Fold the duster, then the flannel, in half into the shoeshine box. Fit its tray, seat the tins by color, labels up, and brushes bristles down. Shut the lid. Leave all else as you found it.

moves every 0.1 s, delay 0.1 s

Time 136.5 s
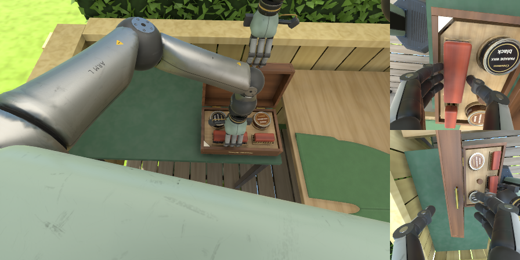C564 R550616383500600500497500400078t500451645i523547647m500547647r477547647e571529312 L536675331500600500501500600044t500532645i523470646m500470646r477470647e472567331 E512564

Lt500501500i500500501m500501500r500501500
Lt500492498i500503499m500503499r500504499
Lt500484495i500507498m500507498r500508498
Lt500477493i500511497m500511497r500511497
Lt500479493
Lt500479493i500511497m500512497r500512497
Li500512497
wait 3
L501499499
L502499499500501500500
L502499499
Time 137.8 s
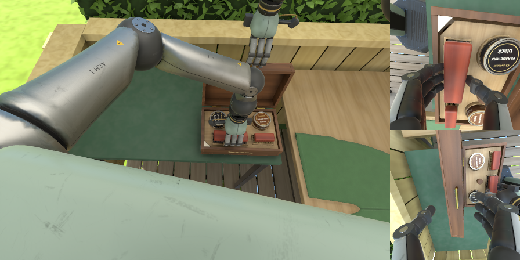C564 R550616383500600500497500400078t500451645i523547647m500547647r477547647e571529312 L536675331500600500501500600039t500529644i523472646m500472646r477472646e472567331 E512564

L501500499
L500501499501500498500
L499502499501500497500
L498502499500500496500
hold
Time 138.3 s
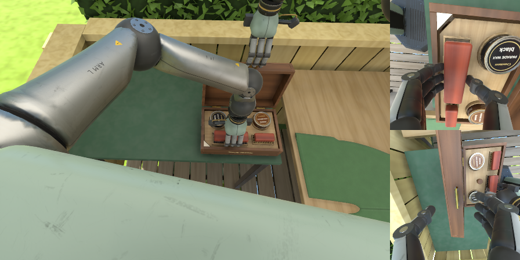C564 R550616383500600500497500400078t500451645i523547647m500547647r477547647e571529313 L536675331503600500502500600038t500529644i523472646m500472646r477472646e471568332 E512564

L499501499500500498500
L499501499
hold
hold
Lt500489498i500506499m500506499r500506499
Lt500499500i500501500m500501500r500501500
